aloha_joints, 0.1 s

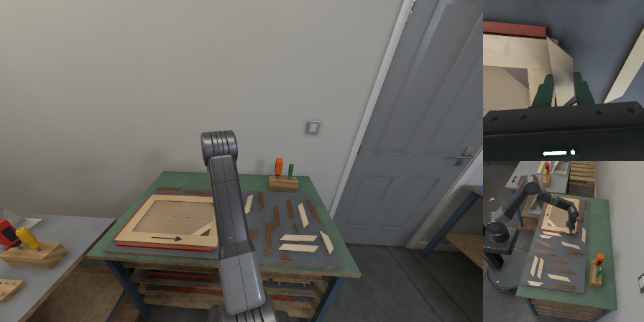R joints -20 54 68 0 59 9, 648 139 871, 0 0 -100, 18 -98 0, 30. Torso joints 448. Base. Camera -77 7 1517, 88 6 -47, 7 -100 0
[-0.340, 0.935, 1.178, 0.002, 1.026, 0.163, 0.28, 0.448, 0.000, 0.000, 0.000]

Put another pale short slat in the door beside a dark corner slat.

[-0.423, 0.927, 1.191, 0.002, 1.021, -0.038, 0.00, 0.448, 0.000, 0.000, 0.000]
